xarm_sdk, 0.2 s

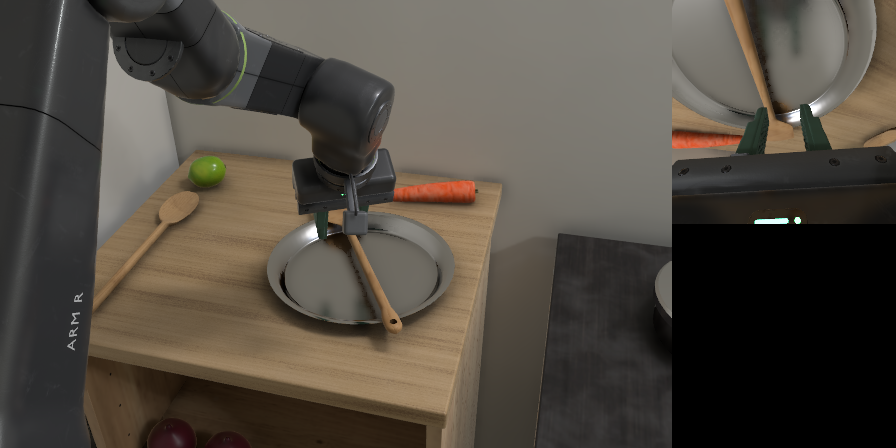R 494 -472 892, 41 -11 -91, 28 96 1, 34. Camera -189 -140 1400, 75 -36 -55, -46 -89 -5
arm.set_servo_cartesian([493.8, -472.3, 892.4, 179.6, 25.2, 163.5])
arm.set_gripper_position(260)

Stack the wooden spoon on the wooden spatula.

arm.set_servo_cartesian([526.4, -432.5, 894.4, 180.0, 25.5, 158.1])
arm.set_gripper_position(275)
